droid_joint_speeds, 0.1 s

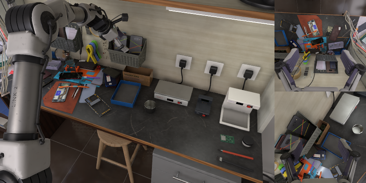R joints 137 -15 71 -25 -38 -92, 759 -186 1101, 54 -32 -77, -76 -58 -30, 84. L joints 157 0 69 0 -88 0, 563 249 1267, 0 0 -100, 0 100 0, 96. Torso joints 620. Camera 8 -573 1598, 66 29 -70, 38 -93 -2

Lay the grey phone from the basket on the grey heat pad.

[-0.42, -0.02, -0.51, 0.14, 0.38, -1.53, 0.13, 0.00, 0.00, 0.00, 0.00, 0.00, 0.00, 0.00, 0.000]
